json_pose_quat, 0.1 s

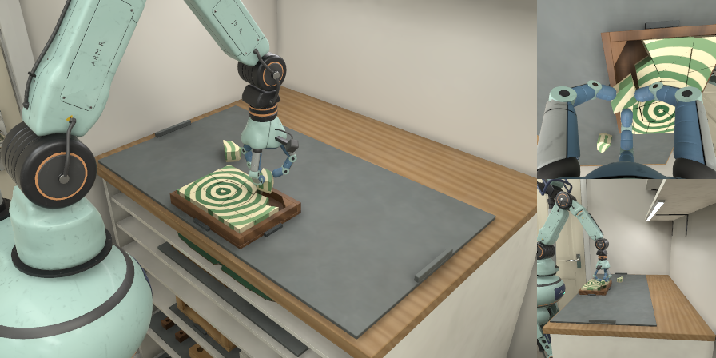R 421 -37 960, 0 1 -100, -84 54 0, 30, tips 0 -24 132, 18 11 132, -21 13 132. Base. Camera -273 -810 1592, 57 63 -52, 73 -68 -3
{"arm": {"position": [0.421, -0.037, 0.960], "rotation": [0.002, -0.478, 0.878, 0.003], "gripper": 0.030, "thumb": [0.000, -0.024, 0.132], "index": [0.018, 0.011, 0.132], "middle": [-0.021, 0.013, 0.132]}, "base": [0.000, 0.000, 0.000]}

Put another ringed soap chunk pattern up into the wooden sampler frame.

{"arm": {"rotation": [-0.008, -0.474, 0.880, -0.005], "gripper": 0.015, "thumb": [0.000, -0.017, 0.129], "index": [0.018, 0.010, 0.131], "middle": [-0.017, 0.005, 0.129]}}
